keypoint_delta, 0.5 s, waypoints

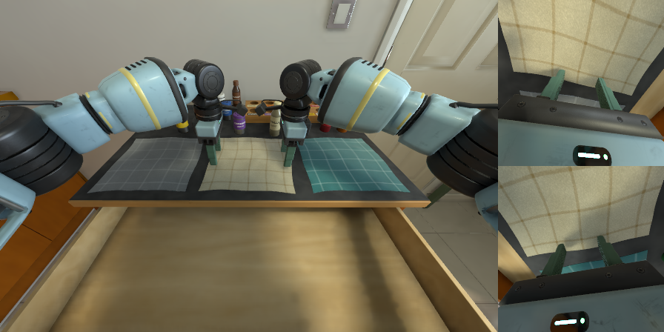R 111 310 393, -1 100 -1, 3 1 100, 60. L -102 311 400, -1 100 -1, -3 -1 -100, 59. Base. Head 0 42. Camera 1187, 0 67 74, 100 0 0

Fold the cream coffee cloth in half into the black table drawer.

R499513502500500500500500500 L500513502500500500500499500
